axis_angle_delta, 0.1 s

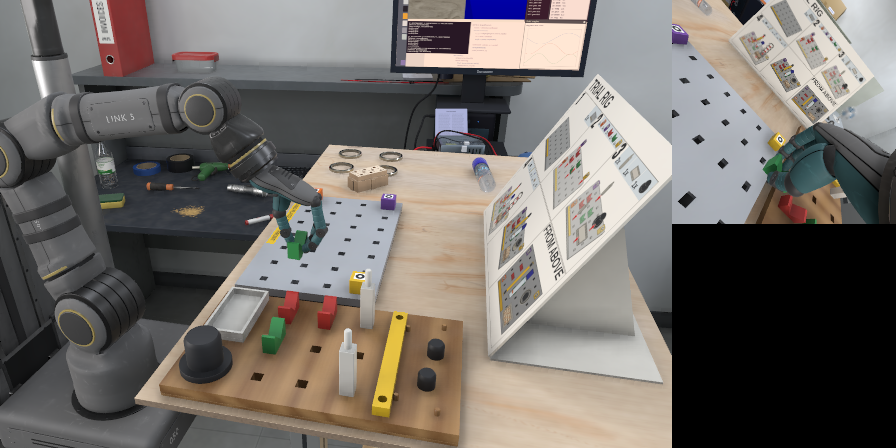R 373 43 83, 0 -1 -100, 100 -1 0, 11, tips 13 28 105, 18 52 105, 3 51 105. Base. Camera 576 -590 438, -21 87 -44, 97 23 -1

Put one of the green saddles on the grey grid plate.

position: -0.5 7.5 -1.1; rotation: 0.90 -0.03 0.43 0.4; gripper: 0.0; thumb: 0.1 1.5 -0.5; index: -0.1 -0.9 -0.3; middle: 0.0 -0.5 -0.2
